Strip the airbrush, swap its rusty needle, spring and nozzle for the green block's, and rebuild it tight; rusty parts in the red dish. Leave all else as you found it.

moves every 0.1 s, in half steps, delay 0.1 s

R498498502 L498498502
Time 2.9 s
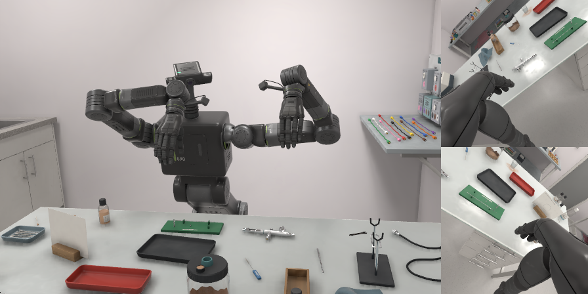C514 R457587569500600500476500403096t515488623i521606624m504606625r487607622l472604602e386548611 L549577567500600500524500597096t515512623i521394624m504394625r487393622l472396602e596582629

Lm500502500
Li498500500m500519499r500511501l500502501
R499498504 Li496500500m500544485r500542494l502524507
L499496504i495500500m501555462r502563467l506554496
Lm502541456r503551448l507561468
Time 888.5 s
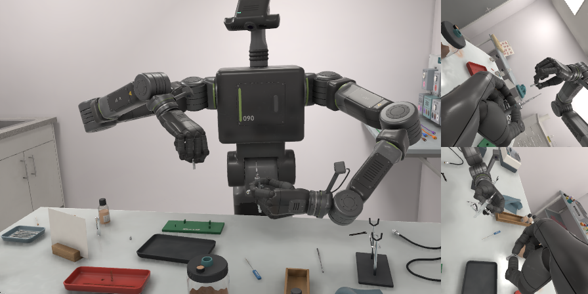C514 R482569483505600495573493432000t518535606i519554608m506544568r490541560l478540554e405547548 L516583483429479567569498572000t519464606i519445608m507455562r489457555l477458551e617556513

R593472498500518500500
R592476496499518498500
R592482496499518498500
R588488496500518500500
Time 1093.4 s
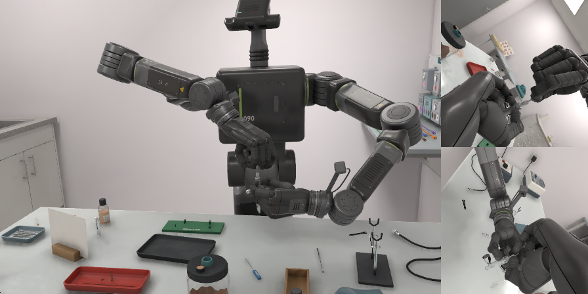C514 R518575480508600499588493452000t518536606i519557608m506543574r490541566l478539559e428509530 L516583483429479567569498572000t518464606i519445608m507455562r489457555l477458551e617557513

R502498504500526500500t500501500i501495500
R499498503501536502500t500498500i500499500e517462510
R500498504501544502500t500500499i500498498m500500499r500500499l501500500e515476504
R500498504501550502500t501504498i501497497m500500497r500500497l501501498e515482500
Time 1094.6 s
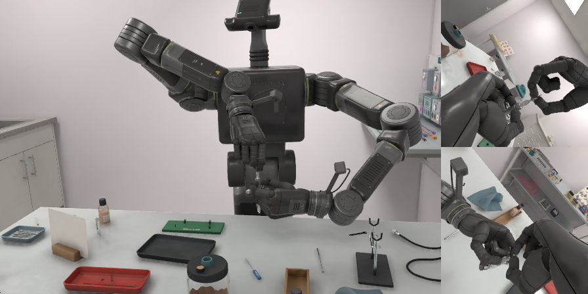C514 R517575480503600497515496401000t517536606i519553608m507543567r490541559l479540554e442495529 L516583483429479567569498572000t518464606i519445608m507455562r489457555l477458551e617557513

R500498504501550502500m500500497r500501498l500501498e557482490
R500498504501548502500
R500498504501540502500m500501498r499501498l500501498
R500498504500528500500
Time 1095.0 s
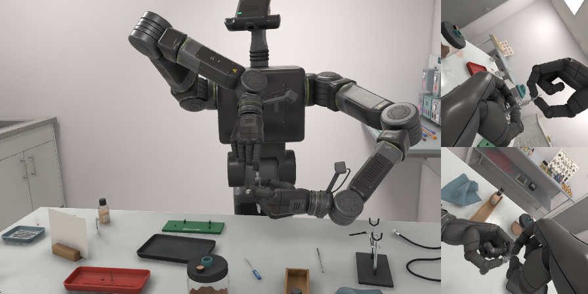C514 R517575481500600497480497402000t517536606i520553607m507544564r490542557l478542552e453492527 L516583483429479567569498572000t518464606i519445608m507455562r489457555l477458551e617557513

R499498503500514500500
hold
hold
hold
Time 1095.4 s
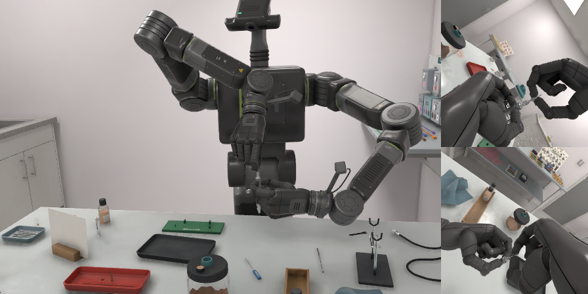C514 R517575481500600497471497404000t516537606i520553607m507544563r490542556l478542551e456492526 L516583483429479567569498572000t518464606i519445608m507455562r489457555l477458551e617557513

Ri500496498r500501500
Rt501502499i500498499
Rt500499500i500501500r500499500
Rr500499500
Rt500497500i500502500
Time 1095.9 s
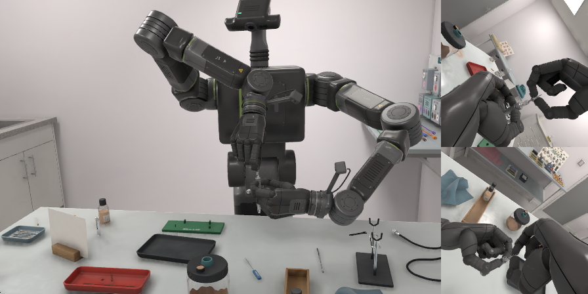C514 R517575481500600497471497404000t516536606i519553608m507544563r490542556l478542551e456492526 L516583483429479567569498572000t518464606i519445608m507455562r489457555l477458551e617557513

Rt500497500i500503500
Rt500494501i499507500m500500501r500500501l500500501
Rt501496500i499508500m500499506r500499502l500498504
Rt501498500r500499506l500499503
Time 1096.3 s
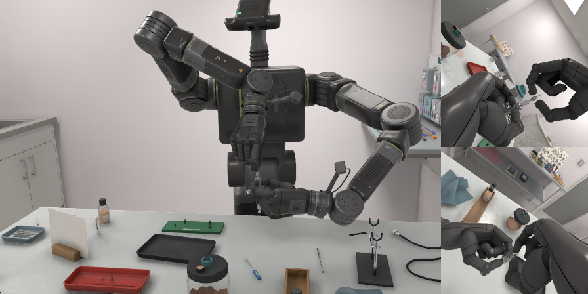C514 R517575481500600497471497404005t516531606i519558608m507544564r490542556l478542551e456492526 L516583483429479567569498572000t518464606i519445608m507455562r489457555l477458551e617557513

Ri499503500m500500506r500499505l500499504
Rm500500506
Rr500500502l501498504
Rm500500502r500500502
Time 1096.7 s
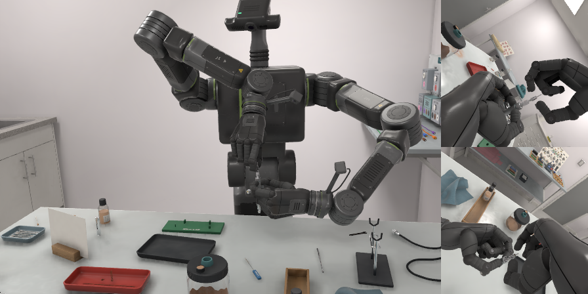C514 R517575481500600497471497404007t517531606i518563608m507543572r490540562l478540556e456492526 L516583483429479567569498572000t518464606i519445608m507455562r489457555l477458551e617557513

Rm500500501r500500502l501499503
Rr500500502
Rr500500502
Rr500500502
Rm500500501
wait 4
R498498501
hold
